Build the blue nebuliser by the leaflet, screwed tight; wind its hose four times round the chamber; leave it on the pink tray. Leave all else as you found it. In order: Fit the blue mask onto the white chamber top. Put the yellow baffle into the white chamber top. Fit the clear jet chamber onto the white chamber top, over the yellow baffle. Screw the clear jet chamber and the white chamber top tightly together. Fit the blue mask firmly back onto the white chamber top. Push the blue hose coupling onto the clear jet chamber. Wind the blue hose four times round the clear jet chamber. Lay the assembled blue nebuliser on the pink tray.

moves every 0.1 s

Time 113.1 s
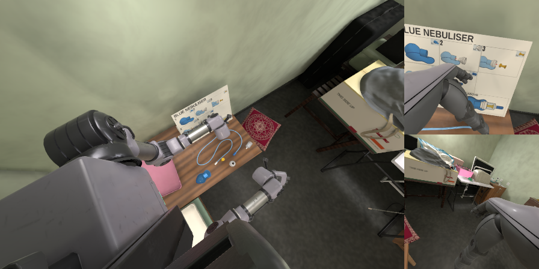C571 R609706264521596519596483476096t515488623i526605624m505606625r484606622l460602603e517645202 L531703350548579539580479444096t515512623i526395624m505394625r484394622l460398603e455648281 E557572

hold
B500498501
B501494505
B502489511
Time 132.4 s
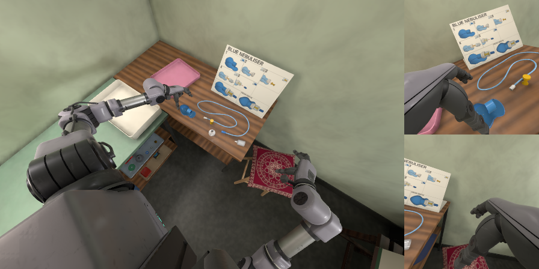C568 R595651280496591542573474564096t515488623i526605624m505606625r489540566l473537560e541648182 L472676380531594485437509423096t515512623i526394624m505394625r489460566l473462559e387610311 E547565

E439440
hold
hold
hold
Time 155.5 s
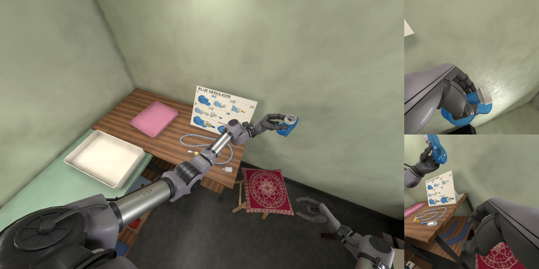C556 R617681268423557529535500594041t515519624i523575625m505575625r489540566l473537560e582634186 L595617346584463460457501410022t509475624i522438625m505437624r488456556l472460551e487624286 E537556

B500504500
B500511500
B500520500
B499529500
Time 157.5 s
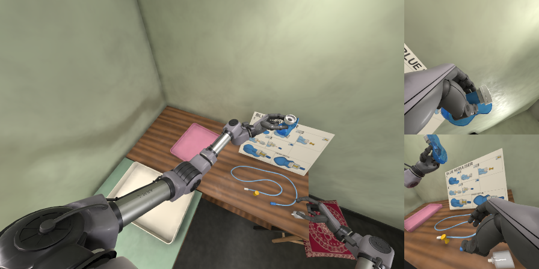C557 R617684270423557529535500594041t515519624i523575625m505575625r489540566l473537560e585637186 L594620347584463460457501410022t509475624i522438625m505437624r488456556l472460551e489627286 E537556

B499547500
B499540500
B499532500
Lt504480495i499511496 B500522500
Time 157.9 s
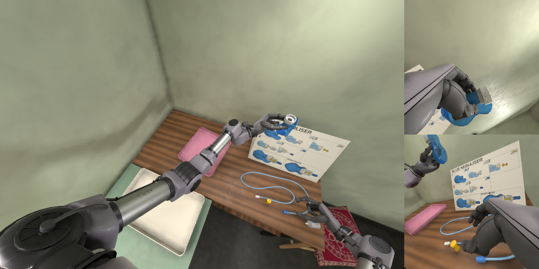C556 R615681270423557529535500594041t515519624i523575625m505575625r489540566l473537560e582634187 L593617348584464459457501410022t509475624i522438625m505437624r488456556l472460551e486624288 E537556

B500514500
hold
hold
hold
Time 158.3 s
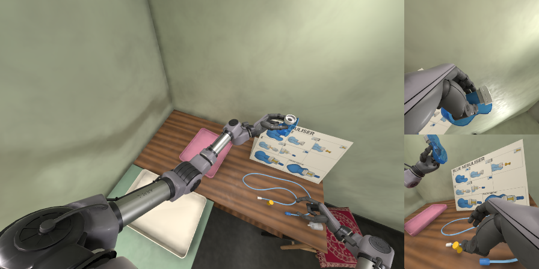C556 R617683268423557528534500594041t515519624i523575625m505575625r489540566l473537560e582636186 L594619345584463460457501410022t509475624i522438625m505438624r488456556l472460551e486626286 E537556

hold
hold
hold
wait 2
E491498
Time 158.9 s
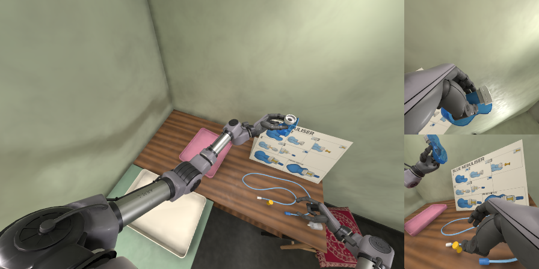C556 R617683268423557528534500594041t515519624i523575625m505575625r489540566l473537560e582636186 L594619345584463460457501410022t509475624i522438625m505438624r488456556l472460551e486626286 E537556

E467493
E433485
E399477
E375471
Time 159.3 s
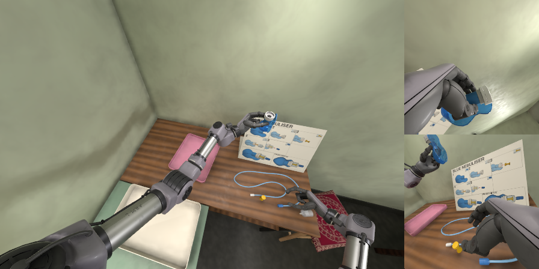C553 R610682288420557517520500598041t515519624i523575625m505575625r489540566l473537560e589636202 L577618361589463473471501404022t509475624i522438625m505438624r488456556l472460551e479625286 E525553

E365468
E373470
E396476
E432484
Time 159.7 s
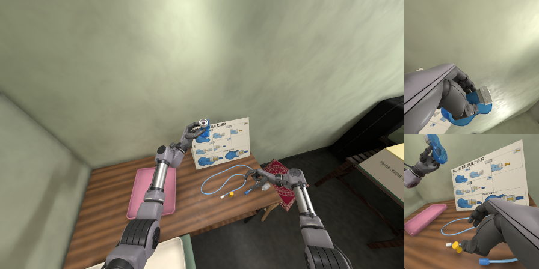C546 R566684330422557474468500595041t515519624i523575625m505575625r489540566l473537560e590638245 L500620377591463521523501403022t509475624i522438625m505438624r488456556l472460551e453627263 E495546

hold
hold
hold
hold
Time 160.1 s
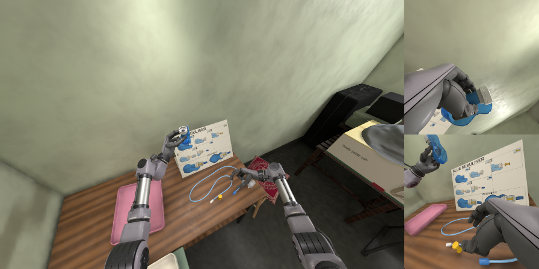C544 R550685342428557460451500587041t515519624i523575625m505575625r489540566l473537560e590639262 L476621375585463538541501409022t509475624i522438625m505438624r488456556l472460551e451628255 E488544

hold
hold
R491512495
R482524490
R476532486
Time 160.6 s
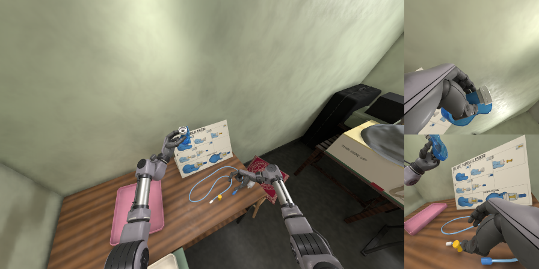C544 R546690340428557460451500587041t515519624i523575625m505575625r489540566l473537560e587641261 L476621375585463538541501409022t509475624i522438625m505438624r488456556l472460551e451628254 E487544

R477531487
R478530489
R478528489
R479524489
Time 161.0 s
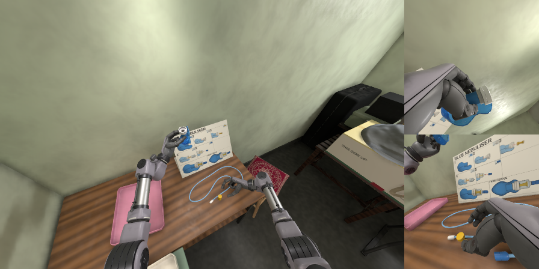C544 R537702335428557460451500587041t515519624i523575625m505575625r489540566l473537560e580644260 L476621375585463538541501409022t509475624i522438625m505438624r488456556l472460551e451628254 E487544

R482520490
R485516492
R487513493
R492507496
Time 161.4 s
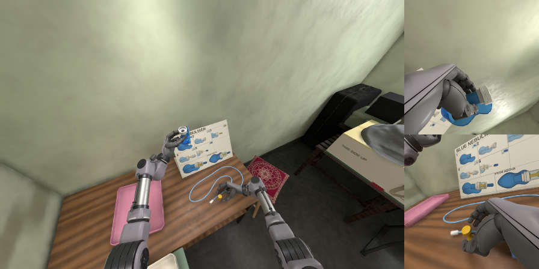C544 R530709332428557460451500587041t515519624i523575625m505575625r489540566l473537560e575645259 L476621375585463538541501409022t509475624i522438625m505438624r488456556l472460551e451628254 E487544

hold
hold
Rt500501500i500499500m500498500
Rt500505500i500496500m500495500
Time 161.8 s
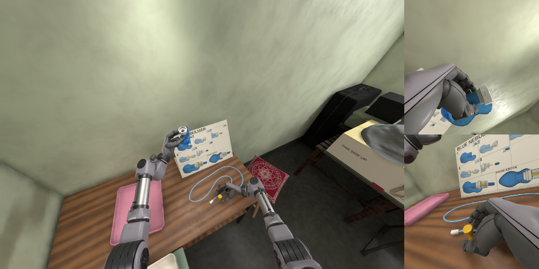C544 R529710331429558460451500587040t515519624i523574625m505574625r489540566l473537560e575646258 L476621375585463538541501409022t509475624i522438625m505438624r488456556l472460551e451628254 E487544

Rm500495500
Ri500496500m500495500
Rt500503500i500496500m500495500
Rt500503500i500496500m500495500
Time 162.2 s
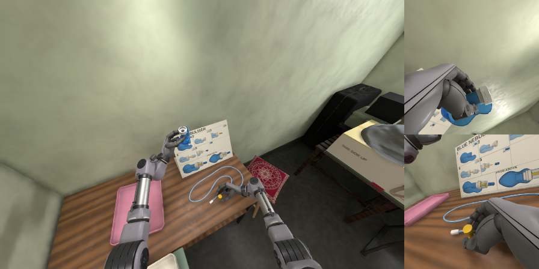C544 R529710331429558460451500587029t515524624i522569625m505567625r489540566l473537560e575646258 L476621375585463538541501409022t509475624i522438625m505438624r488456556l472460551e451628254 E487544

Rt500503500i500496500m500495500
Rt500503500i500496500m500495500
Rt500503500i500496500m500495500
Rt500503500i500496500m500495500
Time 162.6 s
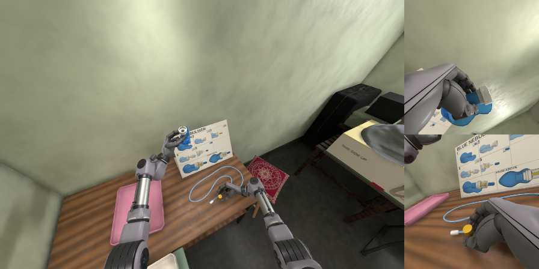C544 R529710331429558460451500587020t515528624i522564625m505561626r489540566l473537560e575646258 L476621375585463538541501409022t509475624i522438625m505438624r488456556l472460551e451628254 E487544

Rt500504500i500496500m500494500
Rt500504500i500496500m500494500
Rt500504500i500496500m500494499
Rt500504500i500496500m500494499
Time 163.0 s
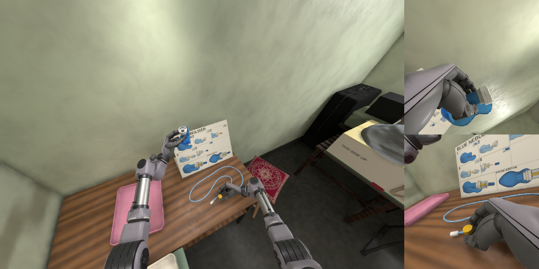C544 R529710331429558460451500587011t515531624i522561626m505554625r489540566l473537560e575646258 L476621375585463538541501409022t509475624i522438625m505438624r488456556l472460551e451628254 E487544

Rt500499500i500501500m500495500
Rt500501500i500499500m500500501
Rt500506499i500496499m500498499r500500499l500500499
Rt500511497i499493498m500497497r500500497l500500498 Lt504481495i499512495
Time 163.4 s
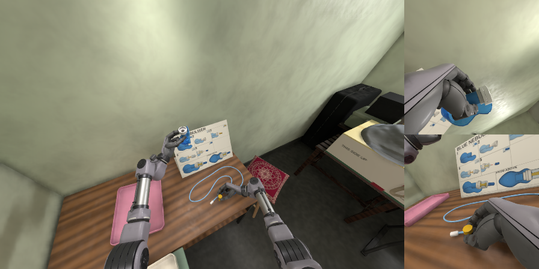C544 R529710331429557460451500587009t515532625i522560626m505552626r489540566l473537559e575646258 L476621375585463538541501409022t509475624i522438625m505438624r488456556l472460551e451628254 E487544

Rt501514496i499492498m500495497l500500497
Rm500495497r500500497
Rr500500497l500500498
Rr500500497l500500498
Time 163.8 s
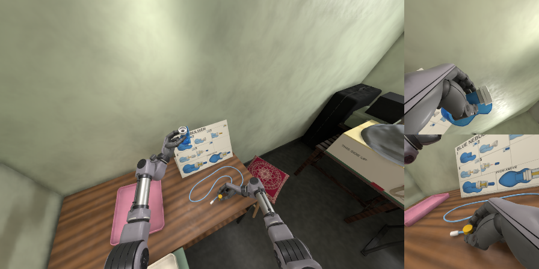C544 R529710331429557460451500587008t515533624i521559626m505552625r489540562l473537556e575646259 L476621375585463538541501409022t509475624i522439624m505438624r488456556l472460551e451628254 E487544

Rr500500497l500500498
R500498500
R500490499501499498500r500501497l500501498
R499482498504499496500
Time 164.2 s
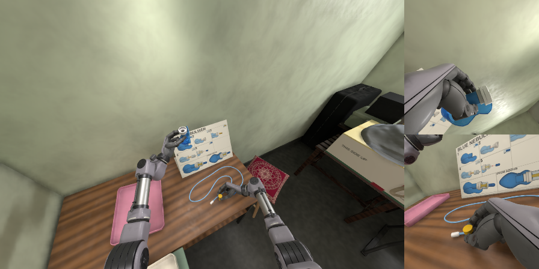C544 R529707331430559460450500587008t515533624i521559626m505552625r488541558l473538554e576646257 L476621375585463538541501409022t509475624i522439624m505438624r488456556l472460551e451628254 E487544

R499485495509497491500
R499495493513495487500r500501498l500501498
R499505492517494483500
R500511493520493480500
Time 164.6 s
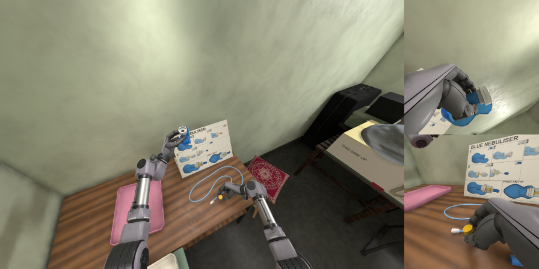C544 R530706329446578470444493583008t515533624i521559626m505552625r488542556l472539552e575652247 L476621375585463538541501409022t509475624i522439624m505438624r488456556l472460551e451628254 E487544

R502512493523492478500
R503510495524491477500r500501500l500501499
R506507496524491477500
R509505497524491476500
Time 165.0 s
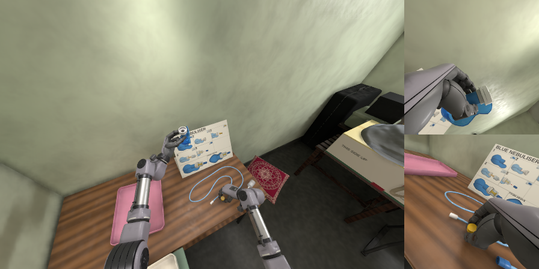C544 R533711328477597495431487571004t516536624i521556625m505553625r488543556l472540551e569656236 L476621375585463538541501409022t509475624i522439624m505438624r488456556l472460551e451628254 E487544

R511502498523492476500t499510497i500496498m500493497
R512498499522492476500t498506498i500498499
R513495499522493476500
R514492499521493476500t498506498m500491495
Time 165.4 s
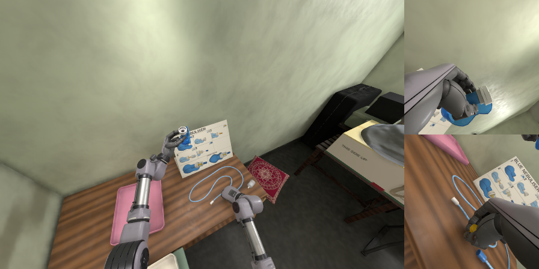C544 R540709329509596526420491560002t516536623i521553624m505553626r488543556l472540551e562659225 L476621375585463538541501409022t509475624i522439624m505438624r488456556l472460551e451628254 E487544

R514493499518494478500
R512494499515495481500
R509500499511497487500
R505506499506498492500
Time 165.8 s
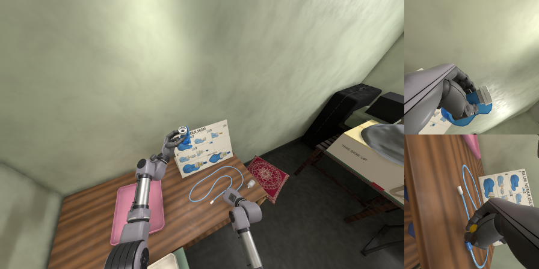C544 R545707329527585545416499554002t516536623i521553624m505553625r488543556l472540551e558659217 L476621375585463538541501409022t509475624i522439624m505438624r488456556l472460551e451628254 E487544

R503511500503499496500
R501512501t498505499m500494497
R500509500t499502500i500499500m500498499
R500503500t500499500i500501500m500501500
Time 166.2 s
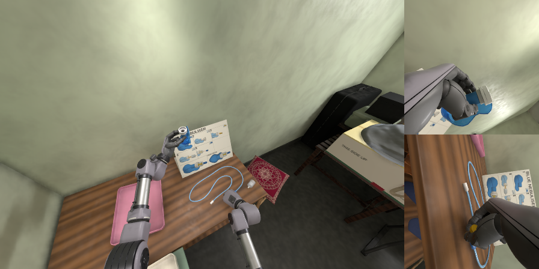C544 R545711329529584546415500553003t516535624i521553624m505554625r488543556l472540551e557659217 L476621375585463538541501409022t509475624i522439624m505438624r488456556l472460551e451628254 E487544

hold
Ri500502500m500501500
Rt500499500i500502500
Rt500497500i500503500m500503500
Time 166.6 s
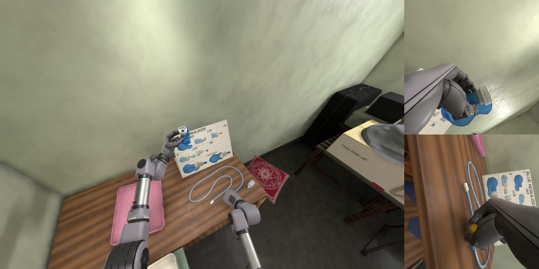C544 R545711329529584546415500553006t516534624i521555624m505555626r488543556l472540551e557659217 L476621375585463538541501409022t509475624i522439624m505438624r488456556l472460551e451628254 E487544

Rt500492500i501508501m500509499r500499503l500499502
Rt499489500i501512501m500515499r500499505l500499504
Rt499487500i501514501m500515500r500499505l500499505
Rt499490501i501512501m500511501r500499505l500499505
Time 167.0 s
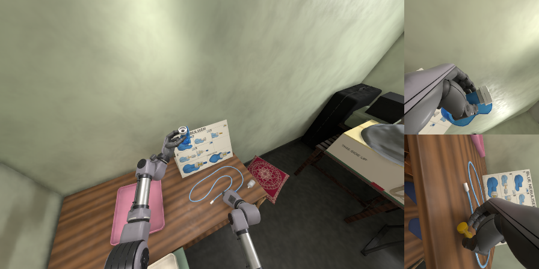C544 R545711329529584546415500553033t515522624i522569625m505571625r488542561l473539555e557659217 L476621375585463538541501409022t509475624i522439624m505438624r488456556l472460551e451628254 E487544

Rt499495501r500499505l500499504
Rt500499500m500502500r500499504l500499503
Rt500501500
R500499500
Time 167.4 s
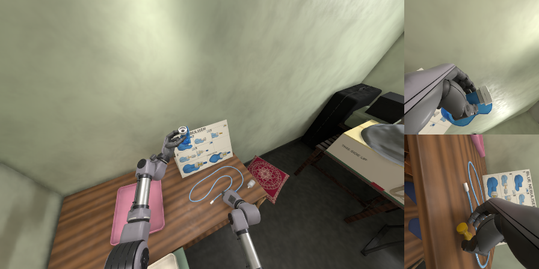C544 R545711329529584546415500553040t515519624i523574626m505574625r489540566l473538559e557659217 L476621375585463538541501409022t509475624i522439624m505438624r488456556l472460551e451628254 E487544

R500491501497500502500
R501484503493500504500
R503484506488500508500
R505489508482500511500
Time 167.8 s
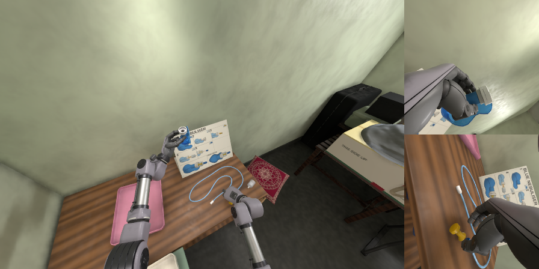C544 R546706330522591536415500553040t515519625i523574626m505574625r489540566l473538559e560659221 L476621375585463538541501409022t509475624i522439624m505438624r488456556l472460551e451628254 E487544

R506493509478500514500
R506495510475500516500
R507497510474500517500
R507497511473500517500
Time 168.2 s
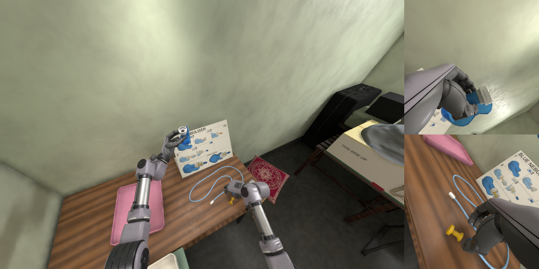C544 R547705332502600503415500553040t515519625i523574626m505574625r489540566l473538559e571656238 L476621375585463538541501409022t509475624i522439624m505438624r488456556l472460551e451628254 E487544

R507498511473500517500
R507498511474500517500
R506499509477500515500
R506500508479501513500
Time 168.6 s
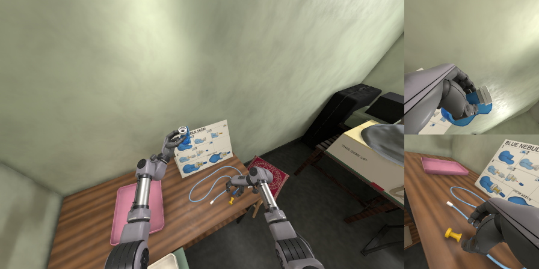C544 R549705335480593468415500552040t515519625i523574626m505574625r489540566l473538559e576645259 L476621375585463538541501409022t509475624i522439624m505438624r488456556l472460551e451628254 E487544

R504500506483501511500
R502499504491500506500
hold
hold
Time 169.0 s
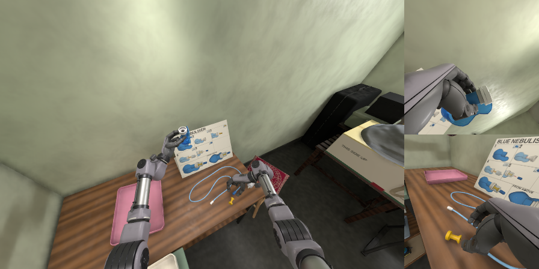C544 R549704336474587458415500553040t515519625i523574626m505574625r489540566l473538559e575636271 L476621375585463538541501409022t509475624i522439624m505438624r488456556l472460551e451628254 E487544

hold
R500500500
hold
R498504492500499500500
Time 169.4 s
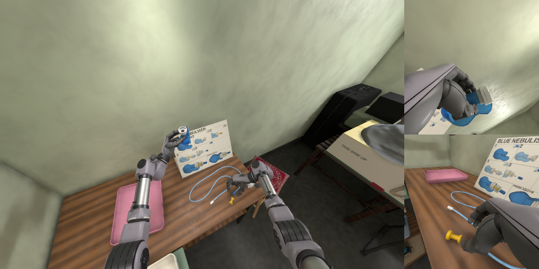C544 R549704336474587458415500553040t515519625i523574626m505574625r489540566l473538559e576636271 L476621375585463538541501409022t509475624i522439624m505438624r488456556l472460551e451628254 E487544

R495508483500498500500
R494512479
R494512483500498500500
R496511490
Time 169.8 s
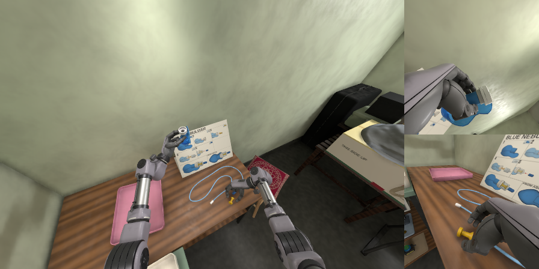C544 R547709329475587457414500550040t515519625i523574626m505574625r489540566l473538559e576642264 L476621375585463538541501409022t509475624i522439624m505438624r488456556l472460551e451628255 E487544

R496510494 Lt505480495i499511496m500509496
R498507495
hold
hold
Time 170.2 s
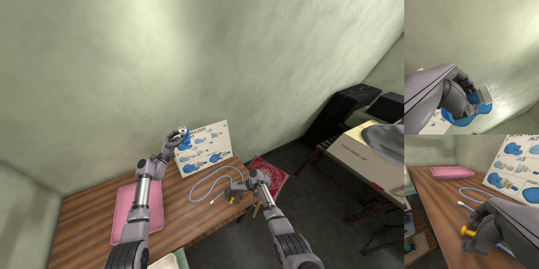C544 R546711327475587457413500550040t515519625i523574626m505574625r489540566l473538559e575643262 L476621375585463538541501409022t510475624i522439624m505438624r488456556l472460551e451628255 E487544

Rt500502500i500498500m500499500
R500500501t500505500i500495500m500495500
Rt500505500i499494500
Rt500505500i499494500m500495500
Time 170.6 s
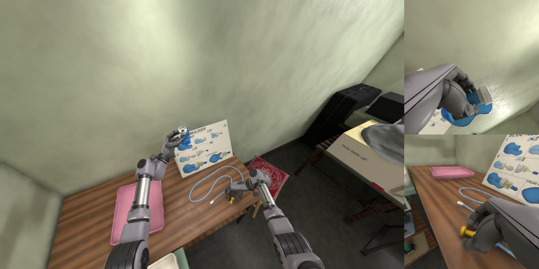C544 R547711327475587457413500550031t515524624i522569626m505570625r489540566l473538559e575643263 L476621375585463538541501409022t510475624i522439624m505438624r488456556l472460551e451628254 E487544

Rt500504500i499494500m500495500
Rt500504500i499494500m500495500
Rt500504500i499494500m500495500
Rt500505500i499494500m500495500
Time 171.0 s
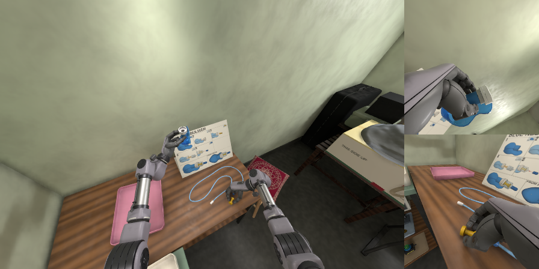C544 R547711327475587457413500550019t515528625i522562626m505564625r489540566l473538559e575643263 L476621375585463538541501409022t510475624i522439624m505438624r488456556l472460551e451628254 E487544

Rt500505500i499494500m500495500
Rt500505500i499494500m500495500
Rt500505500i499493500m500495500
Rt500505500i499494500m500495500 Lt503480495
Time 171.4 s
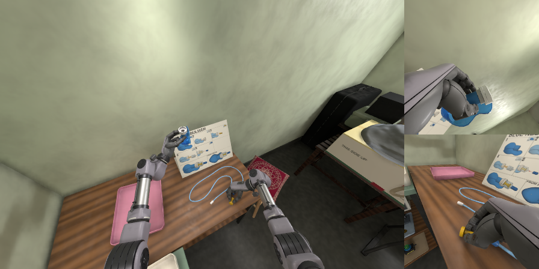C544 R547711327475587457413500550008t515534625i521555626m505558626r489540566l473538559e575643263 L476621375585463538541501409022t510475624i522439624m505438624r488456556l472460551e451628254 E487544

Rt500500499m500497500
Rt500506498i500496498m500498498
Rt501512496i500494497m500496497r500500497l500500498
Rt501517495i500494497m500495497
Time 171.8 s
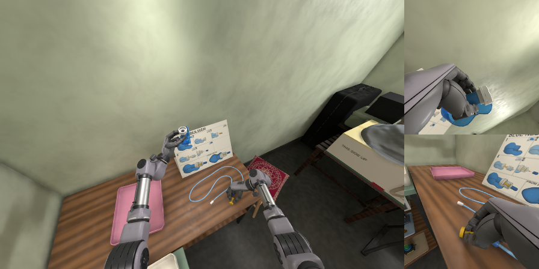C544 R547711327475587457413500550006t515534624i521553626m505557625r489540564l473538558e575643263 L476621375585463538541501409022t509475624i522439624m505438624r488456556l472460551e451628254 E487544

Rt501512497i500495498m500496499r500500497l500500497
Rt501510497i499493497r500500497
Rm500496498l500500498
Rr500500497l500500498
